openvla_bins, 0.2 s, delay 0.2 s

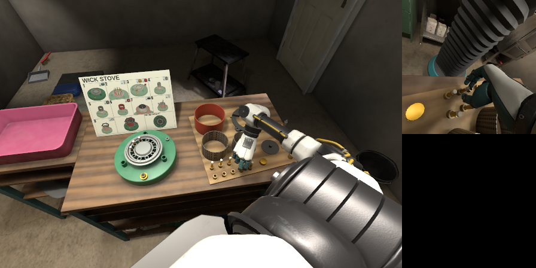R 186 128 797, -2 66 75, -43 68 -60, 22, tips 15 28 124, 24 65 125, 6 65 125, -10 41 66, -21 39 59. Base. Head -39 52. Camera 775, 0 -62 -79

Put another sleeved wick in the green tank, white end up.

127 127 128 128 128 128 59 128 128 128 128 128 128 128 128 128 128 128 128 128 128 128 128 128 128 128 128
